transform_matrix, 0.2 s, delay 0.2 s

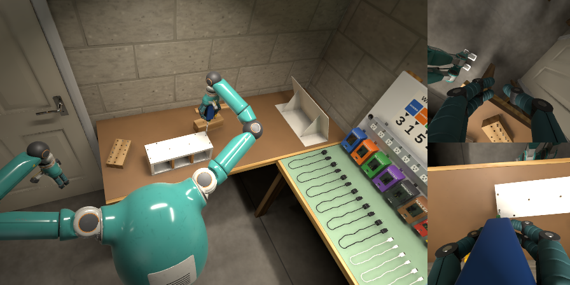R 437 -422 293, -1 -2 -100, 8 100 -2, 35, tips 0 -26 145, 12 26 146, -12 27 146. L 358 337 177, 1 0 -100, 84 54 1, 14, tips 0 16 146, 12 -15 147, -12 -15 147. Base. Camera -402 70 1234, 54 -35 -77, -42 -90 12
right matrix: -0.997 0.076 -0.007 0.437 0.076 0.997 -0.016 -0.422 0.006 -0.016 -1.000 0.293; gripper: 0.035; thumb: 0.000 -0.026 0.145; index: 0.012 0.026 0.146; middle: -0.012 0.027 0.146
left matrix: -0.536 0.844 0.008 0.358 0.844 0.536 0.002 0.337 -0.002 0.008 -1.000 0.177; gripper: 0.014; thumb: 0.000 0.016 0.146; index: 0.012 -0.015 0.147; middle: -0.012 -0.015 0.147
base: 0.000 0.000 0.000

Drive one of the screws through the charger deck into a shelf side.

right matrix: -0.997 0.076 -0.006 0.437 0.076 0.997 -0.016 -0.422 0.005 -0.016 -1.000 0.279; gripper: 0.021; thumb: 0.000 0.009 0.128; index: 0.012 -0.003 0.135; middle: -0.012 -0.003 0.134
left middle: -0.012 -0.015 0.146
